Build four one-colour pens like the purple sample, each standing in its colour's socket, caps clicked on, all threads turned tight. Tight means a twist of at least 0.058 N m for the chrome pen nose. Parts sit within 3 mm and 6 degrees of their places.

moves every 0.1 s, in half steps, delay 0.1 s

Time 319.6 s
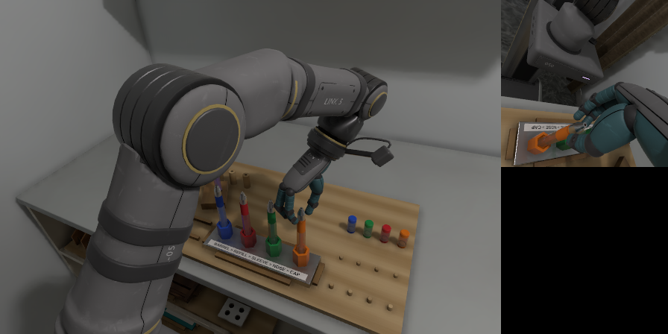C536 R515598347500600500411500454018t513524604i520555606m505555605e484530307

hold
R500500500500492500500
hold
hold
hold
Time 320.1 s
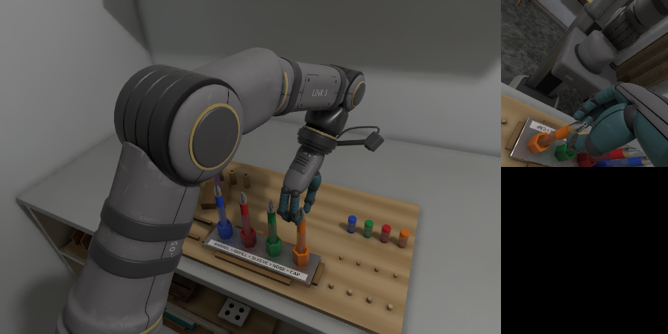C536 R514598347500600500426500433018t513524604i520555606m505555605e483531309

hold
Rt500505500i500493499m500496500
hold
Rm500496500
Rt500504500i500495500m500496500
Rt500499500i500501500m500496500
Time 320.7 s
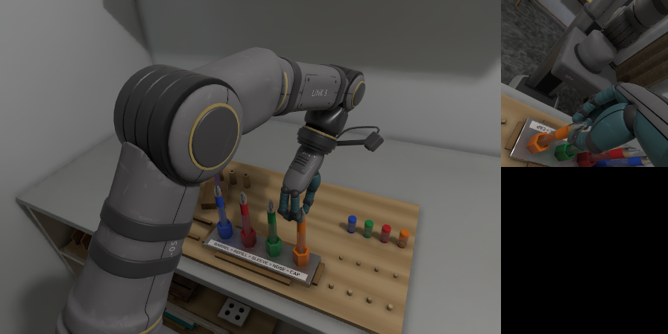C536 R514598347500600500426500433010t512527604i520550605m505551605e483531309

Rm500496500
Rm500496501
Rm500496500
Rm500495500
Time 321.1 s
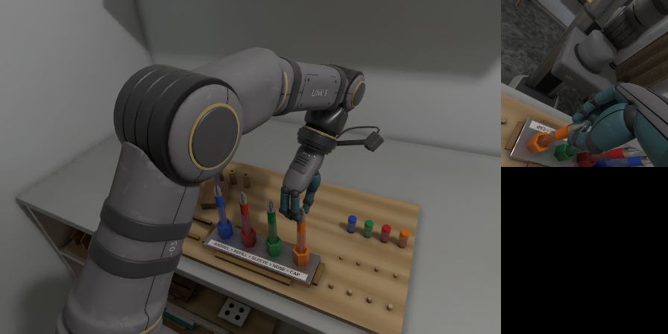C536 R514598347500600500426500433010t512526605i520550605m505547605e483531309

Rt501505499i500498500m500499499
Rt501507499m500499499
Ri499497500
R502498499500520500500i499497499
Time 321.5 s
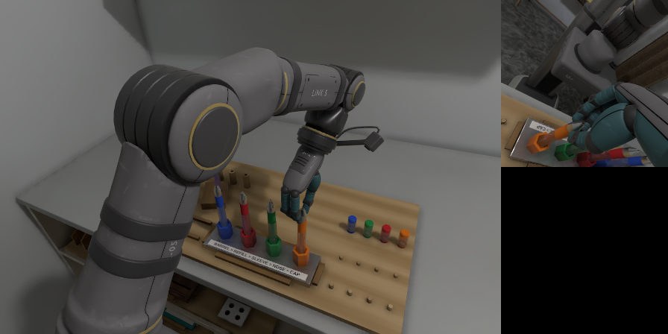C536 R514598347500600500426500433006t513528604i520550605m505544605e483531309

R502500499500562500500i499495498m500499499
R502500499500600500500t500505499i499494498m500498499
R502500499500620500500t501506498
R503498501500626500500t502507498
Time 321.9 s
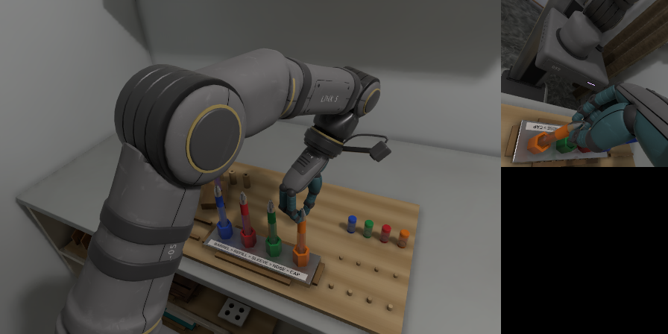C536 R514598347500600500405500470005t512529605i520550605m505543604e484529305

R503500501500626500500t503508497m500498499
R503500501500626500500t503509497i499494498
R502498499502624499500t503509497i499493497m500498499
R501498497502624499500m500498499
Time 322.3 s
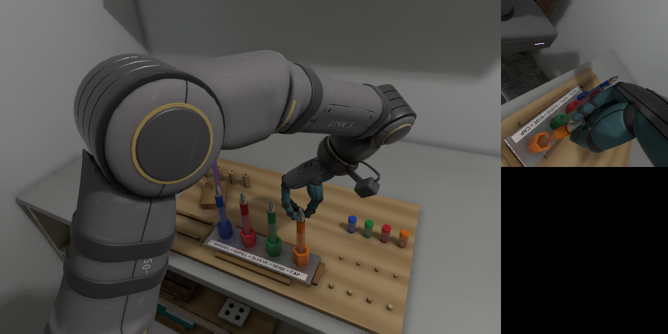C536 R515598347501600499409501540003t511530604i520550605m505542604e479524298

R501498497503624501500t503509497i498492497
R502500499501624502500
R502500499500624500500
R500500500500622500500
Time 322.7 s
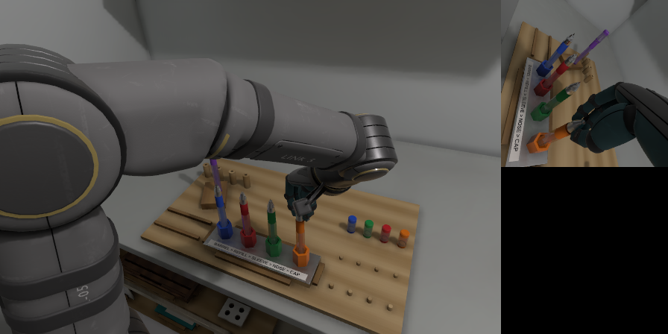C536 R515598347500600500477500597001t511531604i520550605m505540603e462518283

R499498498502618499500t505509498
R500498500502614499500e425506475
R501498502501608497500
R499498503499602498500
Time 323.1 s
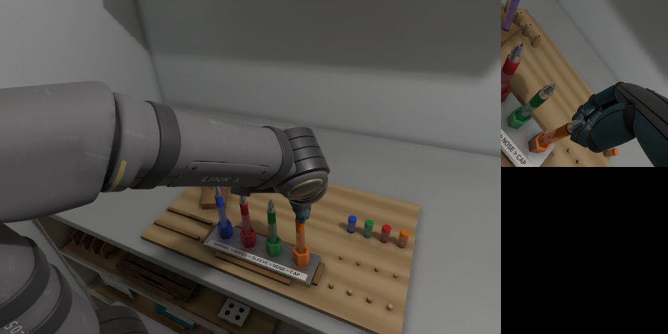C536 R515598346499600500543500590001t511531604i520550605m505540603e452519276

R500498504500602500500
R499498503500608500500e411532589
R501498502500614500500
R501500502497620499500e427560626
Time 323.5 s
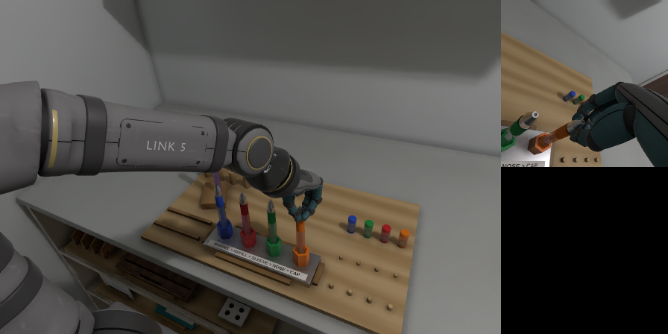C536 R515598346500600501590500543001t511531604i520550605m505540603e436522286

R502502504498624501500
R500502504498626501500
R499502503500626500500
R499502503500624500500t506509497m500500501
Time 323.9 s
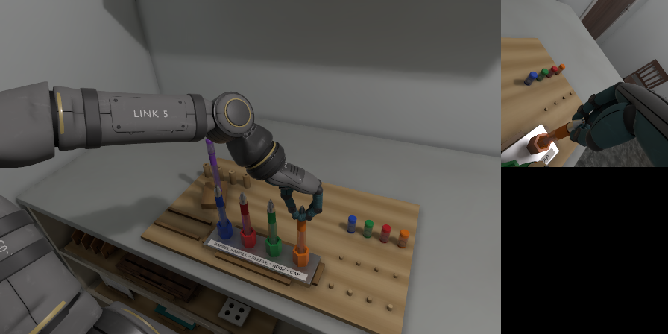C536 R515598346500600500590500456001t511531604i520550605m505540603e427537315

R501502502499600503500
R501500502499556503500
R501500502
R501500502501504502500
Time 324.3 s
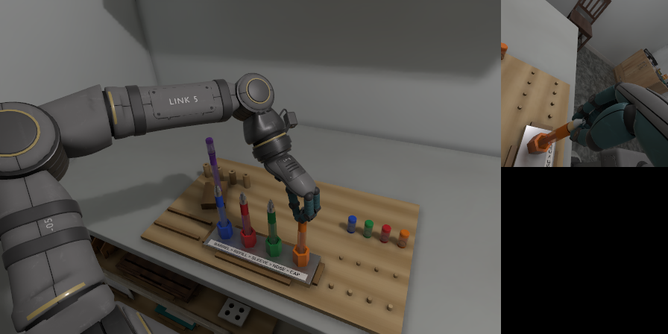C536 R514598346501600500555499416001t512531604i520550605m505540603e432543325

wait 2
Rt503504499i499496499
Rt500501500i500500501
Rt500499500i500501500m500501500
Rt500498500i500501500m500502500
